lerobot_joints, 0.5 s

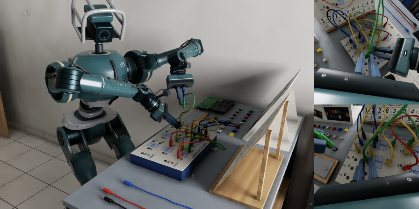R joints 109 19 -112 114 50 -44 76, 469 78 91, 54 51 -66, 69 -72 1, 12. L joints 121 58 -105 130 81 -58 47, 445 139 172, 56 -33 -76, -52 -86 -1, 11. Torso joints 267. Base. Camera 1209 -728 600, -68 64 -36, 68 73 0
{"right_j1.pos": 108.9, "right_j2.pos": 18.7, "right_j3.pos": -111.7, "right_j4.pos": 114.1, "right_j5.pos": 49.7, "right_j6.pos": -44.3, "right_j7.pos": 76.4, "right_grip.pos": 11, "left_j1.pos": 121.3, "left_j2.pos": 58.2, "left_j3.pos": -105.3, "left_j4.pos": 130.3, "left_j5.pos": 81.1, "left_j6.pos": -58.4, "left_j7.pos": 47.1, "left_grip.pos": 10, "t1.pos": 267.2, "forward.pos": 0.0, "left.pos": 0.0, "turn_left.pos": 0.0}

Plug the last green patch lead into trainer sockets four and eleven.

{"right_j1.pos": 108.2, "right_j2.pos": 18.7, "right_j3.pos": -111.7, "right_j4.pos": 113.9, "right_j5.pos": 48.6, "right_j6.pos": -44.6, "right_j7.pos": 77.0, "right_grip.pos": 0, "left_j1.pos": 110.1, "left_j2.pos": 58.9, "left_j3.pos": -111.7, "left_j4.pos": 130.4, "left_j5.pos": 63.7, "left_j6.pos": -48.0, "left_j7.pos": 49.0, "left_grip.pos": 0, "t1.pos": 267.5, "forward.pos": 0.0, "left.pos": 0.0, "turn_left.pos": 0.0}
